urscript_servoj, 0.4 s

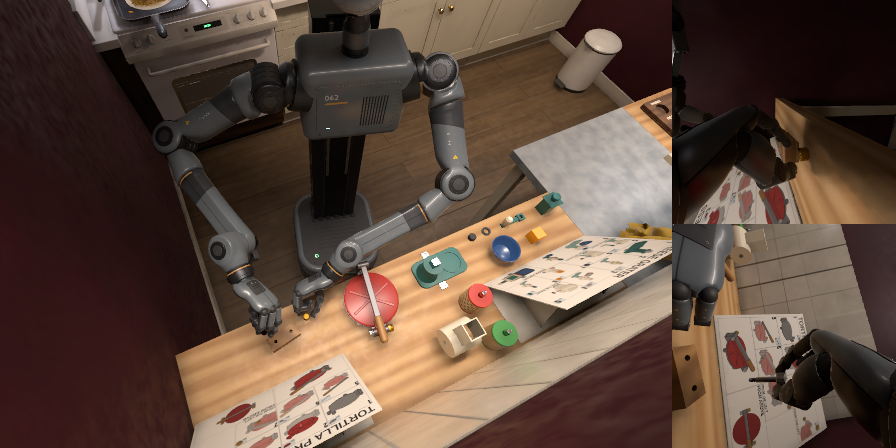R joints 6 70 -26 112 13 -14 11, 629 -305 173, 73 -16 -67, 52 77 37, 5, tips 16 31 123, 25 61 125, 6 45 64, -14 43 56. L joints 55 19 -86 79 -7 -19 19, 570 -199 39, 72 -18 -67, 13 98 -12, 11, tips 17 -28 123, 25 -66 124, 6 -43 74, -13 -40 66. Torso joints 723. Base. Camera 805 -192 1070, -44 11 -89, 16 99 4
servoj([0.0968, 1.2149, -0.4458, 1.9616, 0.2273, -0.2408, 0.1851]) # right
rq_move(241) # right
set_thumb([0.016, 0.031, 0.123]) # right
set_index([0.025, 0.061, 0.125]) # right
set_middle([0.006, 0.045, 0.064]) # right
set_ring([-0.014, 0.043, 0.056]) # right
servoj([0.9683, 0.3322, -1.5069, 1.3728, -0.1273, -0.3401, 0.3394]) # left
rq_move(227) # left
set_thumb([0.017, -0.028, 0.123]) # left
set_index([0.025, -0.066, 0.124]) # left
set_middle([0.006, -0.043, 0.074]) # left
set_ring([-0.013, -0.040, 0.066]) # left
set_torso([0.723])
set_base([0.000, 0.000, 0.0000])

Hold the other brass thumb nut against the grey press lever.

rq_move(255) # right
set_thumb([0.019, 0.039, 0.122]) # right
set_index([0.024, 0.053, 0.123]) # right
set_ring([-0.013, 0.043, 0.057]) # right
servoj([0.9194, 0.3018, -1.4847, 1.3078, -0.1720, -0.3015, 0.3288]) # left
rq_move(217) # left
set_thumb([0.017, -0.025, 0.124]) # left
set_index([0.025, -0.068, 0.125]) # left
set_middle([0.006, -0.043, 0.075]) # left
set_ring([-0.013, -0.040, 0.067]) # left
set_base([0.000, 0.000, -0.0004])
